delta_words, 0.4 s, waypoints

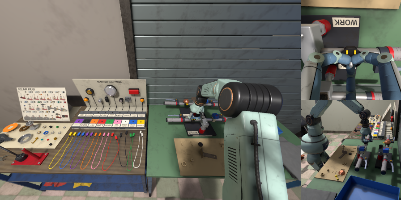R 329 606 508, -1 100 -1, -88 -1 48, 1, tips 0 -9 131, 8 4 131, -8 4 131. Base. Camera 740, 0 64 77, 100 0 0

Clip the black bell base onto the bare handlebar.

R down 12 near 1 tipaway 0 close 1t500504499i494497496m507496496 B500500500
